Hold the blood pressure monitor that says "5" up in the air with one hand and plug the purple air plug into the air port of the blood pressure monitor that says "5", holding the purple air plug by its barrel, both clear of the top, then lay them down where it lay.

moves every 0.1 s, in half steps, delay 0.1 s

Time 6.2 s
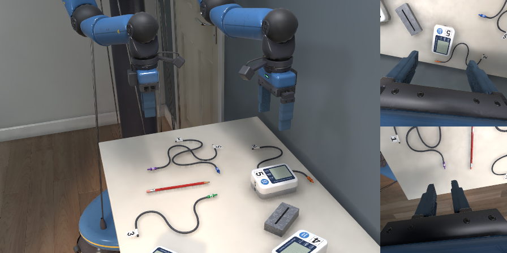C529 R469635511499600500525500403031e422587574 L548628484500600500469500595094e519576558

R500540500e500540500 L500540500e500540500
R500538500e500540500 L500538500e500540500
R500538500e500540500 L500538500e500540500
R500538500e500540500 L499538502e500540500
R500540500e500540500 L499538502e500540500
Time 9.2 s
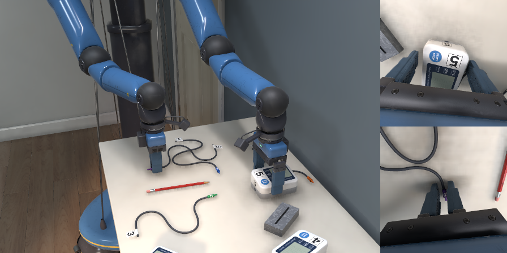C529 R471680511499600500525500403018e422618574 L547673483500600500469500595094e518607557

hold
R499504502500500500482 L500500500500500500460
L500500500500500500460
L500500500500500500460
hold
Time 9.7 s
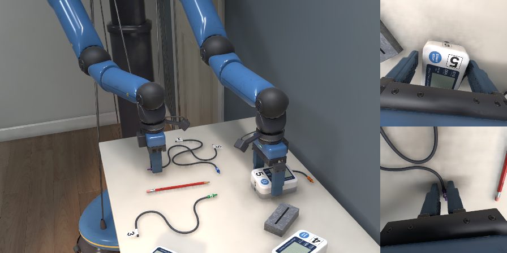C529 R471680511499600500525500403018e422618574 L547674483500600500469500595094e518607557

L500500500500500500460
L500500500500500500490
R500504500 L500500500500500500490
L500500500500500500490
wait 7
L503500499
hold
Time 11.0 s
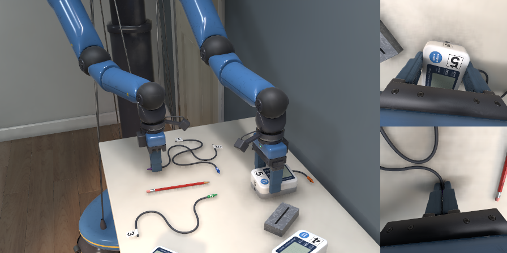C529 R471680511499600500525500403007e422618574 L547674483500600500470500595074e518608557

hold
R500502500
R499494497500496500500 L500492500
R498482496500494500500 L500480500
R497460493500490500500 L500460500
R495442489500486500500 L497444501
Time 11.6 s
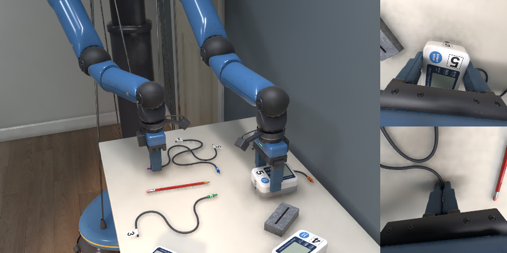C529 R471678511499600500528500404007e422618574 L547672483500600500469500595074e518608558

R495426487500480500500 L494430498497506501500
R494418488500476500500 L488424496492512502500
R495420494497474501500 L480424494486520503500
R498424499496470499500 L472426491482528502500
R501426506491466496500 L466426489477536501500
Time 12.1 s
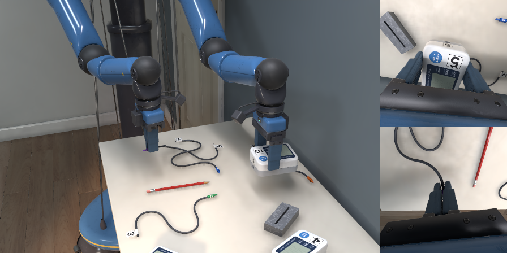C529 R470659508500600498546499411007e423616571 L545654482499600493478506597074e517610559

R502430511486462493500 L462428488474540502500
R504432512478462490500 L459428486473542503500
R506432512475462487500 L460430487473540503500
R506432512472462488500 L465436488475536505500
R505432511471462489500 L470444491479532502500
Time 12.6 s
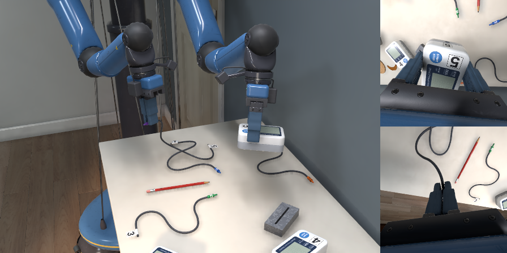C529 R471639510511598483573481434007e422619575 L534634478490595471514530594074e515614562

R505438511474466492500 L477460494484522501500
R504448508479472495500 L486476495490512500500
R504462505485482497500 L494488498494506501500
R502476504491488499500
R501490503496494499500
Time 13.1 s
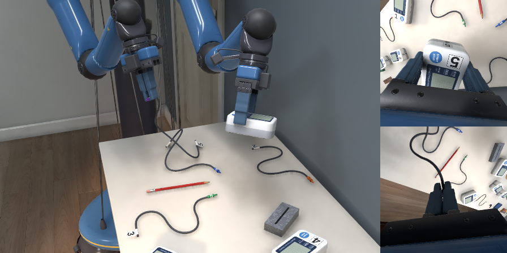C529 R472623512524591467586464464007e420622579 L529625477482591462531542585074e516614563

hold
hold
hold
hold
hold
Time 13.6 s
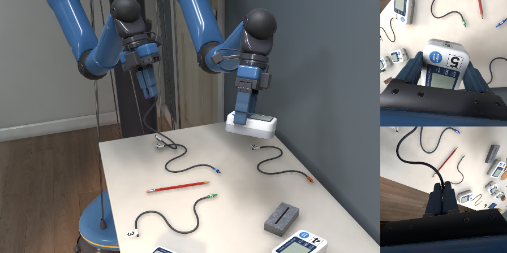C529 R472622512526590466587463467007e420623579 L529625477482591462530542585074e516614563

L499496502
hold
hold
hold
R504498508501500496500
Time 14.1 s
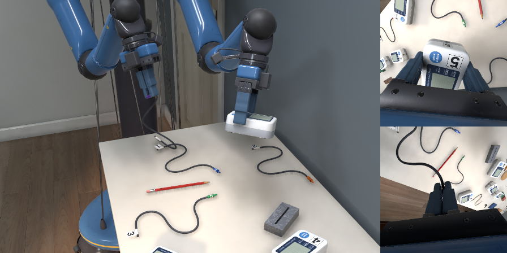C529 R472622512526590466587463467007e420623579 L529625477482591462530542585074e516614563

R510496517503500492500
R517494531509500487500
R525494544514500480500
R532492556521502473500
R536488564528502471500
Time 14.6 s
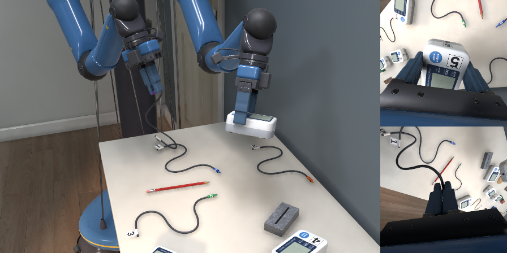C529 R476621519535589471583456464007e419624581 L529625477482591462530542585074e516614563

R539486563532502471500
R540482562535500473500
R542476558536500476500
R544472555535498481500
R542470551533496484500
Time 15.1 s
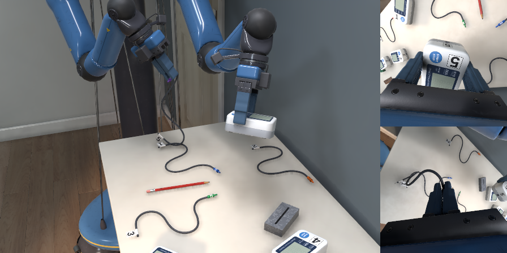C529 R487617535556582496569450448007e418625582 L529625477482591462530542585074e516614563

R538466543529496486500
R528458527518494488500
R519448508504492488500
R509438487489490488500
R501434471479490485500
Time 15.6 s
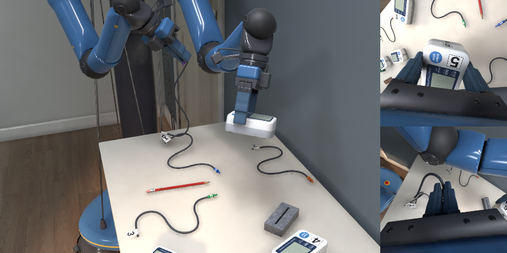C529 R496606544566574515566452442007e422621578 L529625477482591462530542585074e516614563

R497438466475492487500
R494446469477494491500
R495462479483496493500
R498476489489498495500
R499488494
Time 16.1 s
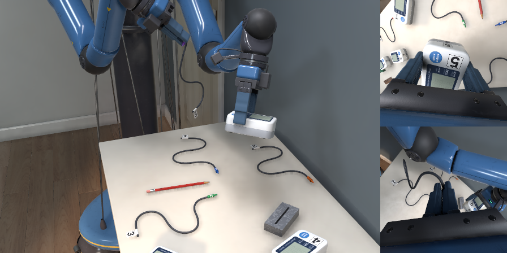C529 R496591536572569506564436458007e424615571 L529625477482591462530542585074e516614563

hold
hold
hold
hold
hold
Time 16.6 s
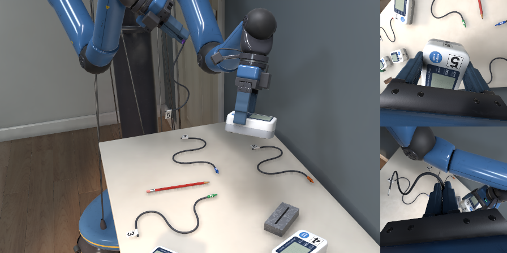C529 R496590535573568505564435459007e424614571 L529625477482591462530542585074e516614563

hold
hold
hold
hold
hold
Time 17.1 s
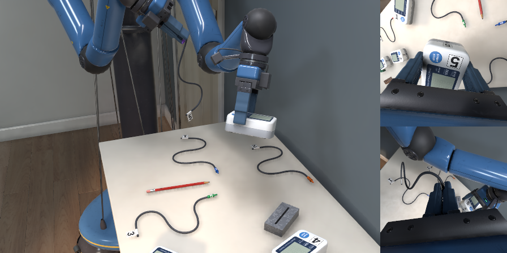C529 R496590536573568505564435459007e424614571 L529625477482591462530542585074e516614563

hold
hold
hold
hold
hold
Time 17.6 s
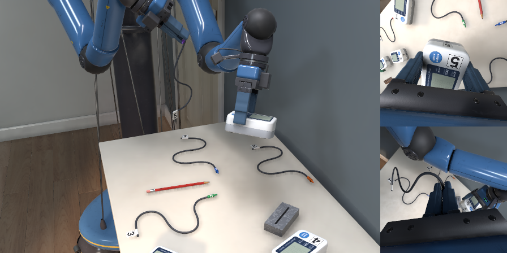C529 R496590536573568505564435459007e424614571 L529625477482591462530542585074e516614563

hold
hold
hold
hold
hold
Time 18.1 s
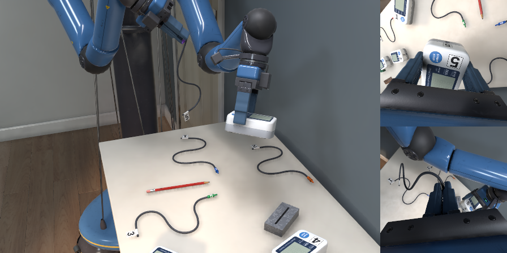C529 R496590536573568505564435459007e424614571 L529625477482591462530542585074e516614563

hold
hold
hold
hold
hold
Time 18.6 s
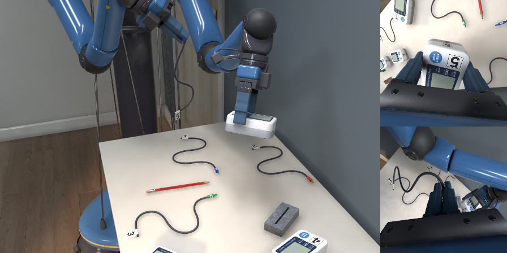C529 R496590536573568505564435459007e424614571 L529625477482591462530542585074e516614563

hold
hold
hold
hold
hold
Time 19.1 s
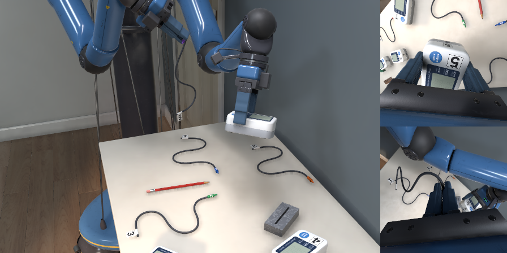C529 R496590536573568505564435459007e424614571 L529625477482591462530542585074e516614563

hold
hold
hold
hold
hold
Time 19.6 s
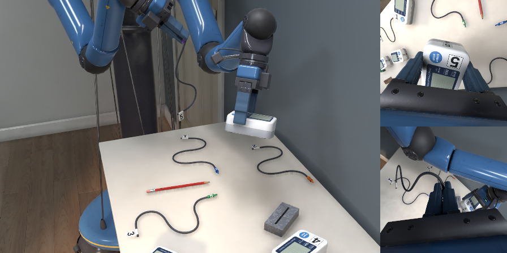C529 R496590536573568505564435459007e424614571 L529625477482591462530542585074e516614563

hold
hold
R499500494497496501500 L497492501498504499500
R497500486493494503500 L493484500496508499500
R495502475488490504500 L485472497490514500500
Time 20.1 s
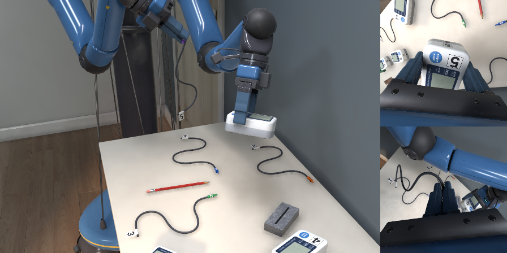C529 R496590535573568505564434461007e424614570 L529625477482590462531542585074e516614563

R492506465483486503500 L479464495486518503500
R490508454479484505500 L476456493483524503500
R490506444475482507500 L471448492480528501500
R489506442474480509500 L469446493480530501500
R488508443473478511500 L467446494479530502500
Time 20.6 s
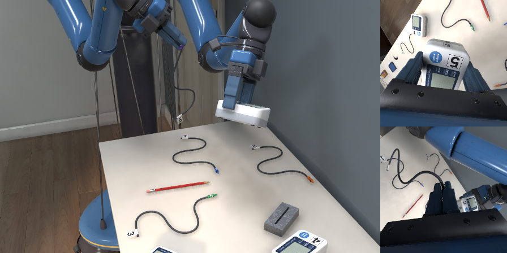C529 R494592524569573503572433481007e424610565 L523614475472584454546554571074e516613562

R488510443475478512500 L469444493479530502500
R489508446476478513500 L470446494479530502500
R489508446478478514500 L469446496481530504500
R489508446478478514500 L469446496481530504500
R489508446480476515500 L469444496479530502500
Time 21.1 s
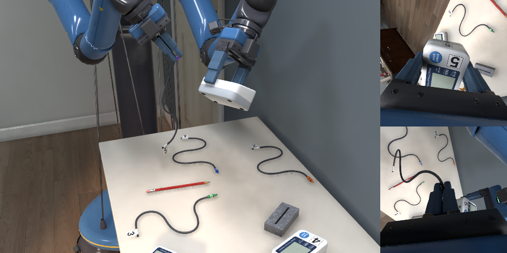C529 R491595508559580500580441513007e425601558 L514600473456574449561566543074e518609559

R488506448480476515500 L469446496479528502500
R489506446479478512500 L473452496482526502500
R490506447479478512500 L477460498484522501500
R497502449483482510500 L484470499490514500500
R501496452487488508500 L490482500494508501500
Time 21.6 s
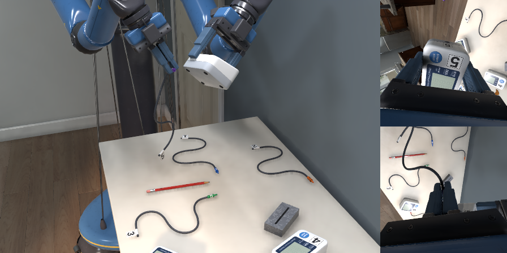C529 R488597493549587497580457541007e426591552 L506587472442564450568572514074e519604555

R506494460491492503500 L494490501496504502500
R509492472494496501500 L500496500497502501500
R510492482
R507492490 L501496503
hold
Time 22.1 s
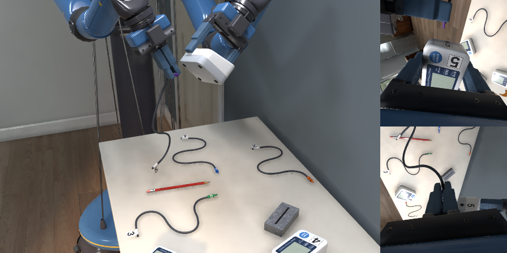C529 R489596483546589494579463549007e427581548 L505585471439562451568573509074e520603554

R500498500
hold
hold
hold
hold
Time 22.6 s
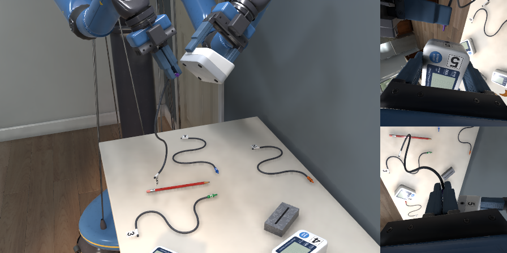C529 R490596482546589494579463549007e428580548 L505585471439563451568573509074e520603554

R501498503 L499498502
hold
R501498503
hold
hold
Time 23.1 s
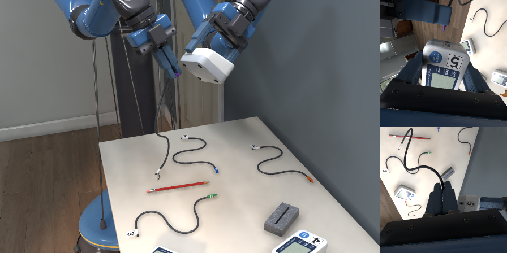C529 R490596482546589494579463549007e428580548 L505585471439563451568573509074e520603554

hold
hold
hold
hold
hold
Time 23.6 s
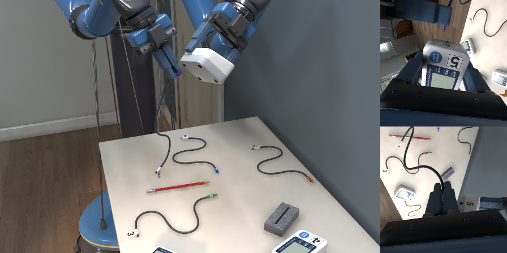C529 R490595482546589494579463549007e428580548 L505585471439563451568573509074e520603554

hold
hold
hold
hold
hold
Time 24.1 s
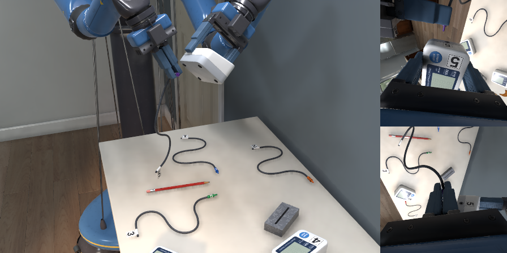C529 R490595482546589494579463549007e428580548 L505585471439563451568573509074e520603554

hold
R505494503
R513490506502498501500
R522488510503498502500
R527486514503498502500
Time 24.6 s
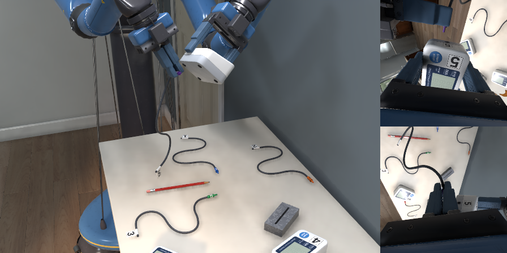C529 R491594483545589494579463550007e429578548 L505585471439563451568573509074e520603554

R525486510503498502500
R517488504
R508492498
R503496495
R503496492
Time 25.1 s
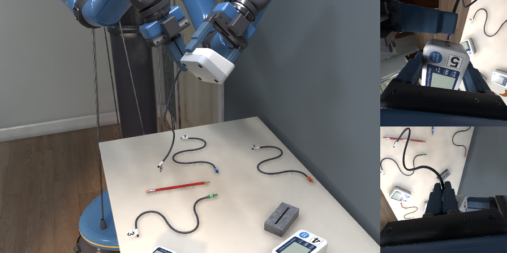C529 R497592484544590497579463549007e432572548 L505585471439562451568573509074e520603554

R503496492
R503496495
R502496497
hold
hold
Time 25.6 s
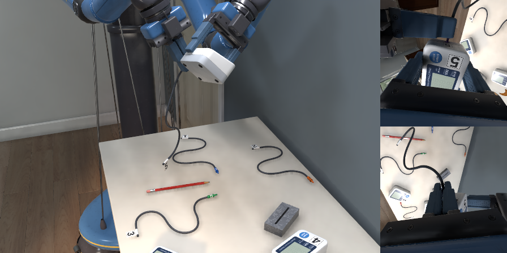C529 R498591483544590497579463550007e432568547 L505585471440562450568573509074e520603554

hold
hold
R502496497
R503496495
R503496492
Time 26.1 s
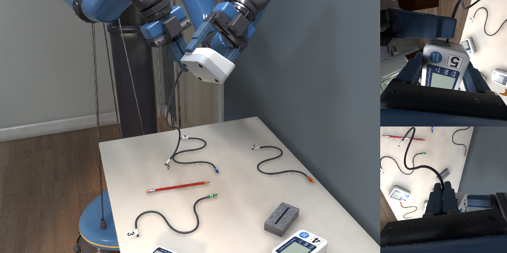C529 R498591482544590498579463549007e432568547 L505585471440562450568573509074e520603554

R504496491496500499500
R505494489
R505494489495500497500
R506492487495500497500
R505492486495500497500
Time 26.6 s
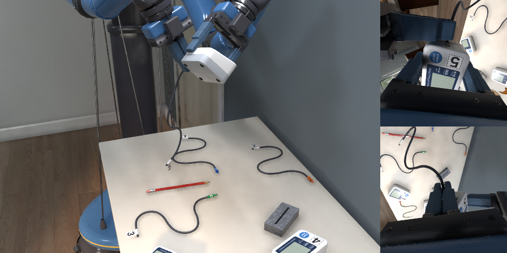C529 R498591481544590497578463551007e433565547 L506584471441562449568573509074e520603554

R505494489
R505494489
hold
R504494491494502498500
hold
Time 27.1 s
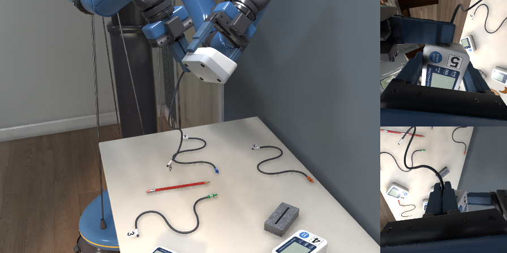C529 R499591480544590497578463551007e433562546 L506584470441562448568573509074e520603555

hold
hold
R501494496497502498500
R498496499499502497500
R498498503501502498500
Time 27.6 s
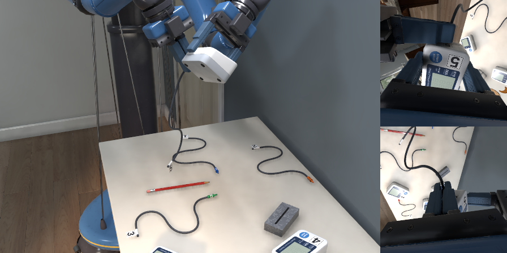C529 R499591480544590497578464552007e433563547 L506584470441562448568573509074e520603555

R497498508500504500500
R496500509500504500500
R496500509503502499500
R497500508
hold
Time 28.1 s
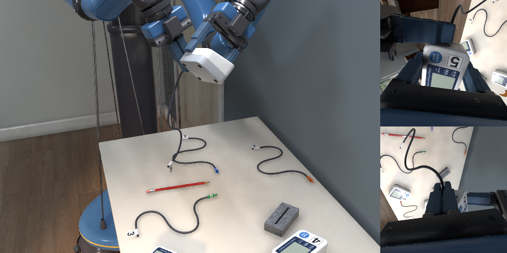C529 R498591482544590497579463549007e432566547 L505585472439563452568573509074e520603554

hold
hold
R502498501500498500500
R501496498500498500521
hold
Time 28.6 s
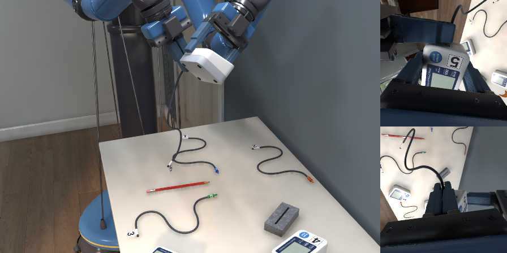C529 R498591482544590497579463549007e432566547 L505585472439563452568573509074e520603554

hold
hold
hold
hold
hold
R496494502
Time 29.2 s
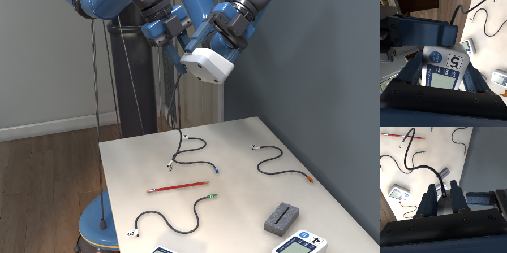C529 R498591481544590498579463549028e432565547 L505585471439563451568573509074e520603554

R491486506
R480474511 L500498500500498500500
R469466517498502499500 L502498501503496499500
R458462522493502495500 L504500501506490499500
R451464525490504490500 L507502497511482498500
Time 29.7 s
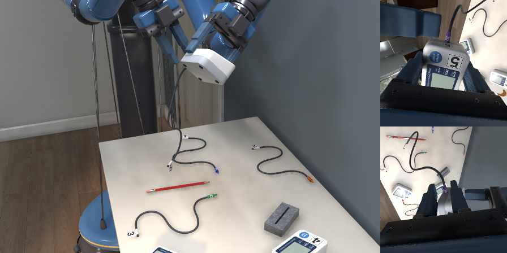C529 R493585484545589496579463549028e431569547 L506585471441564451568573512074e520603554

R453468526487506486500 L512506494519474496500
R460476523486506485500 L516506491522466496500
R471486517489504488500 L520508492522462496500
R485492511493502493500 L520510492522458496500
R494496505497502498500 L521510490519456496500
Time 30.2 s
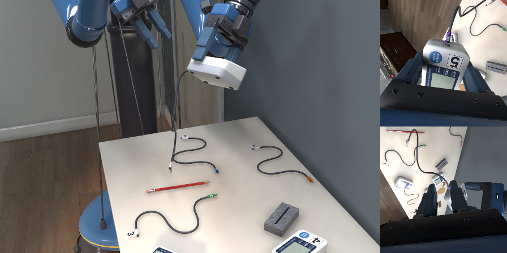C529 R482578489554582483577460550028e425586549 L510588469458575449561565545074e517601552

L523508492516454499500
L521506490513454499500
L521508490513454499500
L521508490513454499500
L520508492511454498500
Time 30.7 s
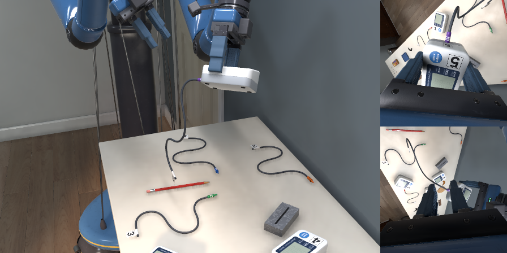C529 R482578490554582482577460550028e424587549 L516591466482584448534555576074e513600550

L522508493511452498500
L522510493512452501500
L522516493512456504500
L521526498514460505500
L518548505518468505500
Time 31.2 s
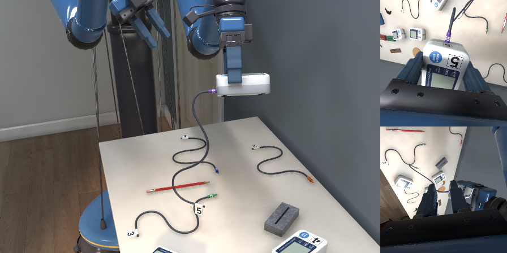C529 R482578490554582482577460550028e424587549 L522595464503590456496544590074e508597547

L515568510523474506500
L511586515530480506500
L511596520535486510500
L511598522535490510500
L513592524531492507500
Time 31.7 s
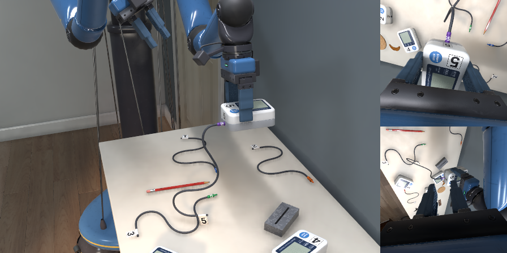C529 R482578490554582482577460550028e424587549 L526618467503599483475517595074e509596547

L519588525525492505500
L528586527515494503500
L538586529506498502500
L546588532
L548586533
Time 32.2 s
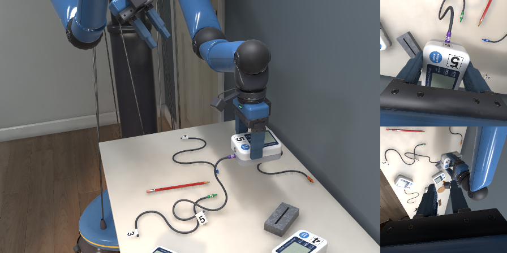C529 R482578490554582483577460550028e424587549 L534644474500600500470500595074e512599549

L544584531
L539578527
L532570524
L524558519
L517546514
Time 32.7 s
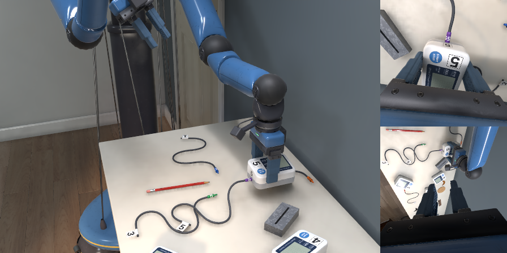C529 R482578490554582483577460550028e424587549 L545666482500600500470500595074e517607556

L512532508
L507522505
L502512504
L499504502
L500500500
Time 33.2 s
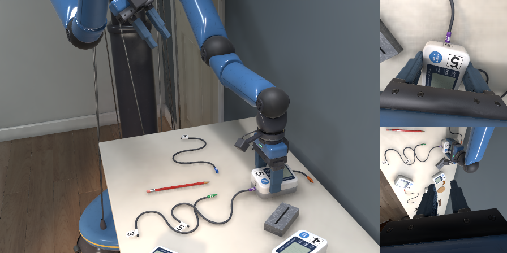C529 R482578490554582482577460550028e424587549 L547674483500600500470500595074e518608558

hold
hold
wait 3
R501500498
hold
hold
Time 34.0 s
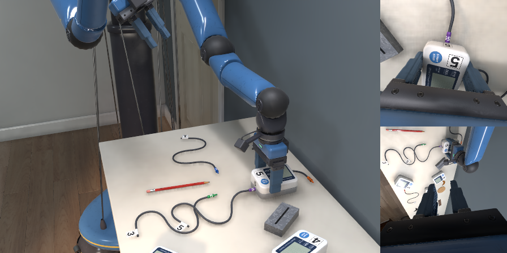C529 R482578490554582483577460550028e424587549 L547674483500600500470500595074e518607558

hold
L500500500500500500520
hold
hold
hold
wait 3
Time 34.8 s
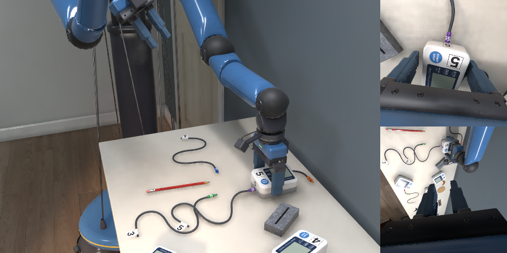C529 R482578490554582482577460550028e424587549 L547674483500600500470500595094e518607557

hold
L499494502
L499484502
L500466500
L500444500
